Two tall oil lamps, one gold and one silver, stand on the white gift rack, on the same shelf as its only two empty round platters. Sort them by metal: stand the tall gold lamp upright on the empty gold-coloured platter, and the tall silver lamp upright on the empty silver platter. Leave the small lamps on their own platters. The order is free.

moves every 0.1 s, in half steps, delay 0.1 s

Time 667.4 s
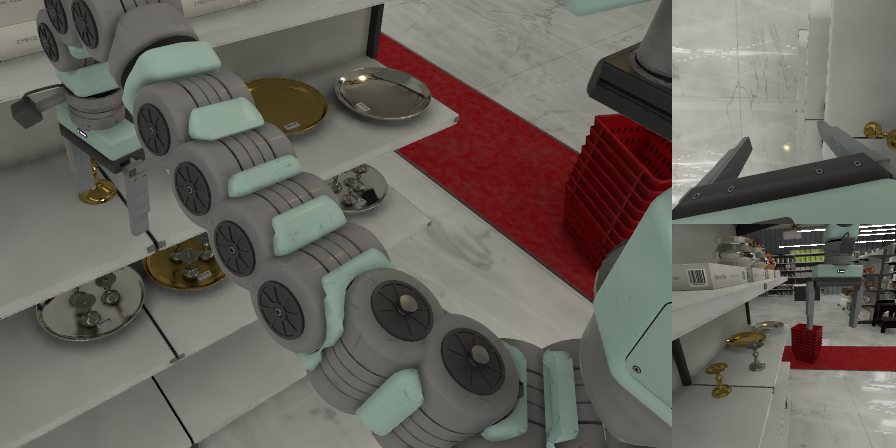C543 R434646404494600500421495562110e476580365

hold
E490505
E465517
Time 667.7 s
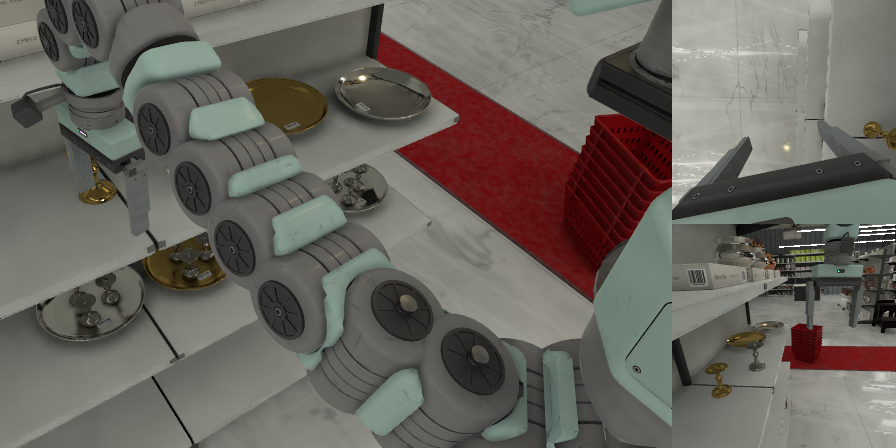C543 R434647404494600499421495562110e476580365

E432533
E405547
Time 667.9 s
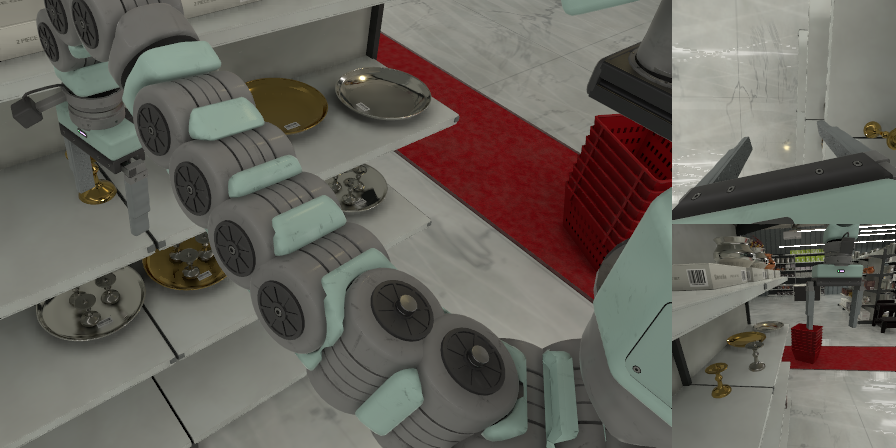C543 R434647404494600499421495562110e476580365

E393553
E401549
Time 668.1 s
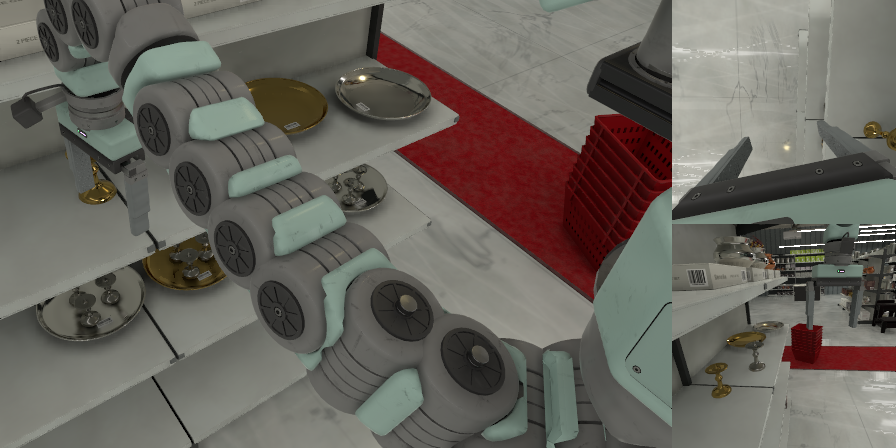C543 R434647404494600499421495562110e476580365

E427536
hold
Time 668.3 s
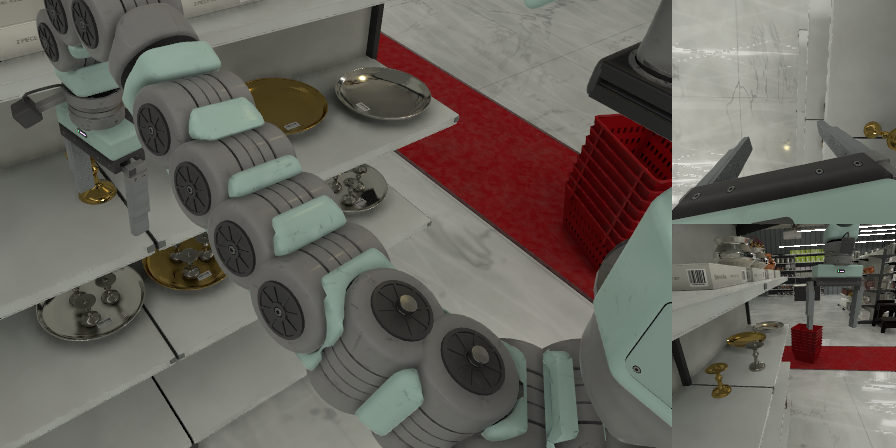C543 R434647404494600499421495562110e476580365

hold
hold
